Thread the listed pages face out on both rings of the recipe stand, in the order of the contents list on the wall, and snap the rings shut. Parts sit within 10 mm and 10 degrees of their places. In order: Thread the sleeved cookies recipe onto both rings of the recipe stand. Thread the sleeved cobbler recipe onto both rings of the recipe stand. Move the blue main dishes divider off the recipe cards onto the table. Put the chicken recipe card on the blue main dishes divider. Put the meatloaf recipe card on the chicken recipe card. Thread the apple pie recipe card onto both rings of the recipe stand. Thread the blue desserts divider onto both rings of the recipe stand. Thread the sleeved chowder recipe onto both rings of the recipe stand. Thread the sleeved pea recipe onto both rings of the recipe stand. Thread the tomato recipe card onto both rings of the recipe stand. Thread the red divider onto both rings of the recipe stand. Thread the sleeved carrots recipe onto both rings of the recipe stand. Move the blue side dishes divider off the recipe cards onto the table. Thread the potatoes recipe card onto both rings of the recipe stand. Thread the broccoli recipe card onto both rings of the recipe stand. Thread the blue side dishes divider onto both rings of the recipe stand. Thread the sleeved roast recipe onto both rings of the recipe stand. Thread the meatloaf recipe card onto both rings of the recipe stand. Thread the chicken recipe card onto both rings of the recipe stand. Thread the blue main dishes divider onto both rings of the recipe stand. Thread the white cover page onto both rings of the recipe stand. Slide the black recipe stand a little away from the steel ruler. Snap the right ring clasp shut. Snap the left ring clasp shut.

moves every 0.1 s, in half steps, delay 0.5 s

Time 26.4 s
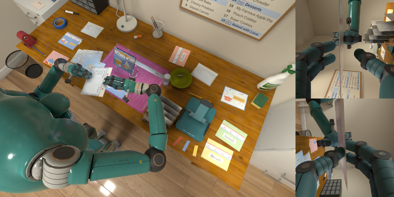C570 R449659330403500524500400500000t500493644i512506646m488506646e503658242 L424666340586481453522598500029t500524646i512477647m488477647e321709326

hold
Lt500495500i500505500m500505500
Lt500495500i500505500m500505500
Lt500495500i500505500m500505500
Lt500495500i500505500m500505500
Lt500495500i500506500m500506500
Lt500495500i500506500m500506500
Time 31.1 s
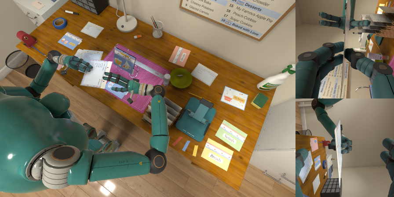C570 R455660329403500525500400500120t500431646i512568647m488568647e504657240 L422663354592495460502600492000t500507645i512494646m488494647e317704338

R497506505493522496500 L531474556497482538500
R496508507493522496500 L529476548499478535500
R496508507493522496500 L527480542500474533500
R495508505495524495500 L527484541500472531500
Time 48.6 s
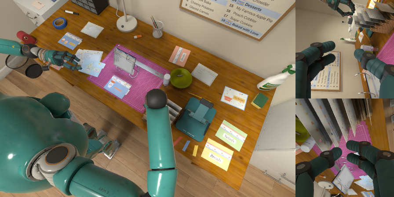C570 R507667305502596529421520441008t500486645i512511646m488511645e502609213 L412650350595511470486599493030t500524645i512477647m488477647e282637372

R506530507 L504502493503506503500
R503514503 L505500495
R500504500
hold
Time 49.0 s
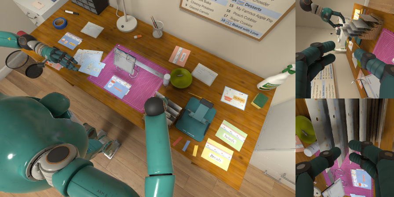C570 R516673301519594530441535427012t500485645i512514646m488514646e500609210 L409650347587524457475597503030t500524645i512477647m488477647e283630374

hold
hold
hold
R500510500
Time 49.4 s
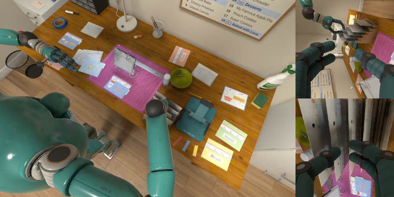C570 R518680302522593530444537426012t500485645i512514646m488514646e502611212 L409650345583528453472596507030t500524645i512477647m488477647e286629375

R500520500
R500528500
R500530500
R500528500
R500524500
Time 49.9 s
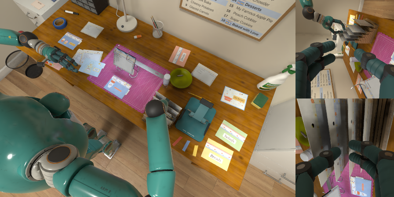C570 R518680302522593530444537426012t500485645i512514646m488514646e502611212 L409650345584528453472596507030t500524645i512477647m488477647e286629375

R500514500
hold
R500502502
R500502502500500500500t500498500
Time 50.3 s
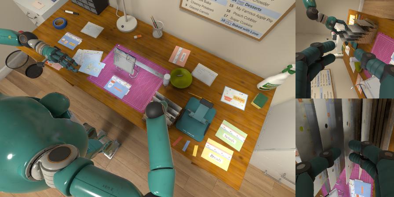C570 R518686302522593530444537426012t500485645i512514646m488514646e502613212 L409650345584528453472596507030t500524645i512477647m488477647e286630375

hold
Rt500503500i500496500m500497500
Rt500503501m500496500
Rt500503501i500495500m500496500
R500500500t500504500i500495500m500496500
Rt500505500i500495500m500496500
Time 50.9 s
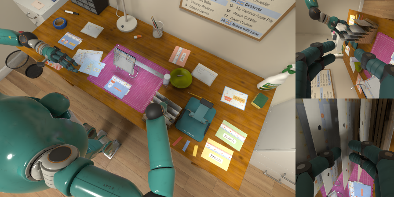C570 R518689302523593530444538426011t500486645i512514646m488514646e503615213 L409650345584528453472596507030t500524645i512477647m488477647e286630375

Rt500505500i500495500m500495500
Rt500499500i500500499m500495500
Rt500503498i500497498m500498499
Rt500508496i500494498m500496498
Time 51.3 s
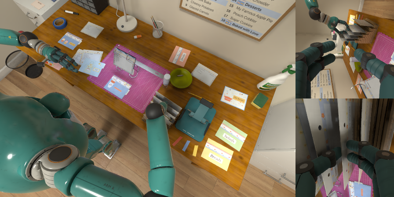C570 R518689302522593530444537426004t500489646i512510646m488511646e503615213 L409650345584528453472596507030t500524645i512477647m488477647e286630375

Rt500513494i500492497m500494496
hold
Ri500492497m500493497
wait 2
R502490501496500501500
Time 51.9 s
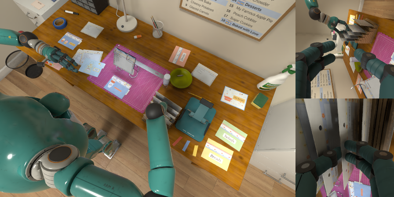C570 R518689302522593530444537426000t500491645i512507646m488507647e503615213 L409650345584528453472596507030t500524645i512477647m488477647e286630375

R502480501491500504500
R505468503484500510500
R505460505477500516500
R506448507471500522500e516504554
R506436507469500523500
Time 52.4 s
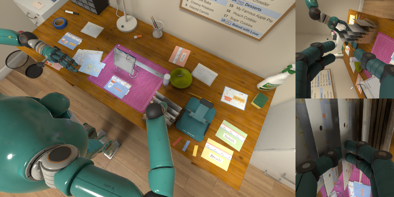C570 R518689302522593529444537426000t500492645i512507646m488507646e503615213 L409650345584528453472596507030t500524645i512477647m488477647e286629375

R501420506477500516500
R497406505485502512500
R482412509486508518500t500509496i500491496
R462426520485516529500
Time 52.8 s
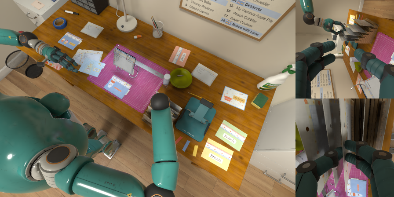C570 R519681302513598517441521422000t500493645i512507647m488507646e504615218 L409650345584528453472596507030t500524645i512477647m488477647e286629375

R441456534484526535500
R427486544485534539500
R419502548487540538500
R416506551492542539500
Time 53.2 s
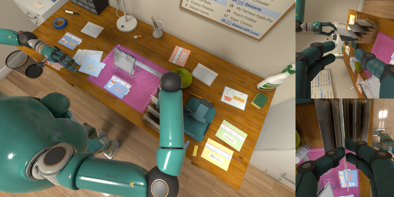C570 R518664303499600502439501421000t500494645i512507647m488507646e507614228 L409650345584528453472596507030t500524645i512477647m488477647e286629375

R418508550492540539500
R421508545488536542500
R425506538487532547500e501524518
R429508531488528549500
